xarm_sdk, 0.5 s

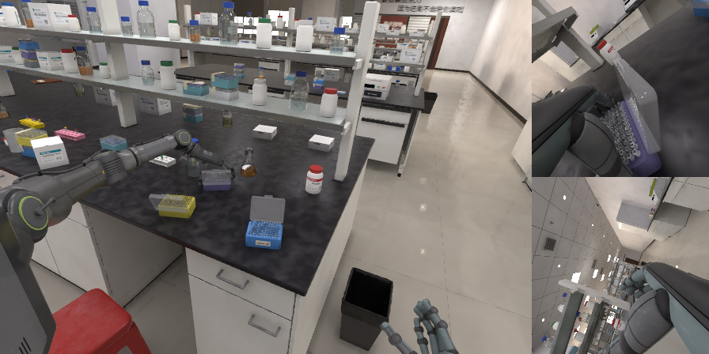R 838 -14 115, -15 92 37, 99 16 0, 108, tips 18 -7 148, 25 118 149, 5 118 149, -15 119 145, -32 115 126. L 575 852 29, 16 5 -99, -97 20 -14, 114, tips 17 20 144, 25 -129 146, 5 -123 149, -15 -123 144, -32 -117 125. Camera 388 -292 669, 31 83 -47, 95 -32 4
right.set_servo_cartesian([838.5, -13.6, 115.4, -0.1, -68.1, -80.9])
right.set_gripper_position(801)
right.move_thumb(17.9, -7.1, 147.8)
right.move_index(25.0, 118.4, 149.1)
right.move_middle(4.8, 118.2, 149.1)
right.move_ring(-14.9, 119.5, 144.7)
right.move_little(-32.5, 114.7, 126.5)
left.set_servo_cartesian([574.7, 852.4, 28.6, -171.8, 4.8, -101.2])
left.set_gripper_position(850)
left.move_thumb(17.4, 19.6, 144.5)
left.move_index(24.9, -128.7, 146.4)
left.move_middle(4.8, -122.9, 148.5)
left.move_ring(-14.9, -122.9, 143.9)
left.move_little(-32.4, -117.3, 125.3)

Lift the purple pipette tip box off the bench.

right.set_servo_cartesian([838.8, -13.2, 115.5, -0.1, -68.1, -80.9])
right.set_gripper_position(803)
right.move_thumb(17.9, -7.3, 147.6)
right.move_index(25.0, 119.0, 149.0)
right.move_middle(4.7, 118.3, 149.1)
right.move_ring(-14.9, 120.1, 144.7)
right.move_little(-33.5, 118.7, 124.1)
left.set_servo_cartesian([574.7, 852.6, 27.0, -171.9, 4.8, -101.2])
left.set_gripper_position(811)
left.move_thumb(17.6, -0.3, 150.1)
left.move_index(25.0, -116.6, 150.3)
left.move_middle(4.7, -123.0, 148.4)
left.move_ring(-14.9, -119.3, 145.1)
left.move_little(-33.5, -120.6, 124.2)
